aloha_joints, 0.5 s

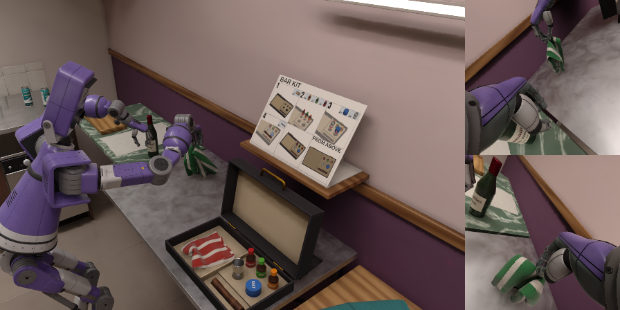R joints 106 15 -58 66 61 -65 -4, 691 5 191, 20 0 -98, 69 71 14, 0, tips 16 43 122, 21 56 126, 4 54 125, -13 49 122. L joints 137 70 -109 115 81 -52 24, 514 241 150, 0 0 -100, -91 42 0, 24, tips 15 -27 124, 21 -66 125, 4 -66 125, -13 -67 122. Torso joints 412. Base. Camera -170 -1491 1077, 51 71 -48, 81 -59 0
[2.390, 1.222, -1.899, 2.007, 1.419, -0.907, 0.423, 0.25, 0.015, -0.027, 0.124, 0.021, -0.066, 0.125, 0.004, -0.066, 0.125, -0.013, -0.067, 0.122, 1.856, 0.262, -1.020, 1.155, 1.069, -1.138, -0.066, 0.00, 0.016, 0.043, 0.122, 0.021, 0.056, 0.126, 0.004, 0.054, 0.125, -0.013, 0.049, 0.122, 0.412, 0.000, 0.000, 0.000]

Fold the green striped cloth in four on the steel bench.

[2.389, 1.222, -1.900, 2.007, 1.417, -0.907, 0.424, 0.26, 0.015, -0.026, 0.124, 0.021, -0.067, 0.125, 0.004, -0.067, 0.125, -0.013, -0.066, 0.122, 1.706, 0.454, -1.074, 1.657, 0.882, -1.148, 0.234, 0.00, 0.017, 0.058, 0.116, 0.020, 0.043, 0.120, 0.005, 0.049, 0.122, -0.013, 0.049, 0.122, 0.412, 0.000, 0.000, 0.000]
